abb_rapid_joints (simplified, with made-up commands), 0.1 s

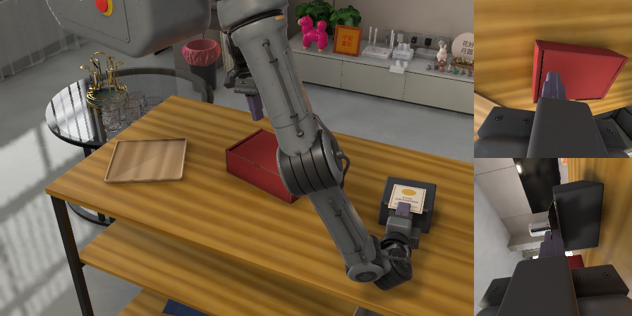R joints -8 31 -29 42 27 64 138, 382 -416 86, 92 39 0, 0 0 -100, 0. L joints 35 25 -58 83 -71 -36 122, 428 77 140, 1 -25 -97, -1 -97 25, 0. Torso joints 646. Base. Camera -628 -902 933, 59 60 -54, 69 -72 -4
T_ROB_R: MoveAbsJ [-7.9,31.5,-28.6,42.0,26.9,64.2,137.8], v10, fine, tool0;
T_ROB_R: g_MoveTo 0.3;
T_ROB_L: MoveAbsJ [35.3,25.4,-58.1,83.4,-71.2,-36.2,122.2], v10, fine, tool0;
T_ROB_L: g_MoveTo 0.0;
Set_torso [645.6];
Set_base [0.0,0.0,0.0];

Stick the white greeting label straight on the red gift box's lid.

T_ROB_R: MoveAbsJ [-14.3,35.4,-28.2,53.3,29.7,58.3,138.7], v500, fine, tool0;
T_ROB_R: g_MoveTo 0.2;
Set_base [-0.1,0.0,0.0];
